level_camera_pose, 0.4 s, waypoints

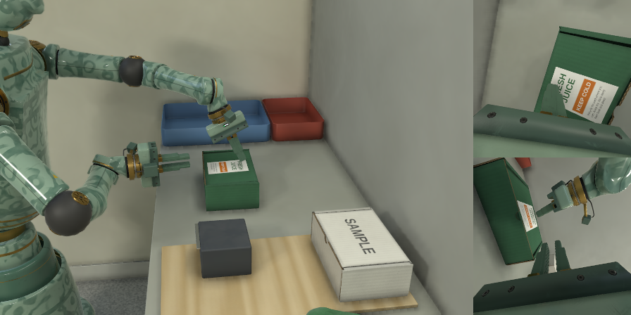R -145 575 1230, 97 0 25, 0 -100 1, 13. L 7 607 1323, 42 90 -15, -90 39 -18, 0. Base. Camera 714, 0 42 91, 100 1 0
R464644557597500525500400501013 L502652581542590485410539482000 B500500500

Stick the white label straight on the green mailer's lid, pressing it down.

R464643557597500524500400501013 L484654579542590485410539482000
